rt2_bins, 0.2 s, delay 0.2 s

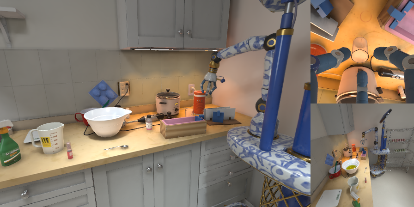R 421 127 258, 19 8 -98, 14 98 11, 39, tips 0 -28 146, 24 14 147, -24 14 146. Base. Camera -538 938 497, 89 -38 -25, -39 -92 -1

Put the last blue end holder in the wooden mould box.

0 129 117 127 130 131 99 184 128 128 128 128 128 128 128 128 128 128 128 128
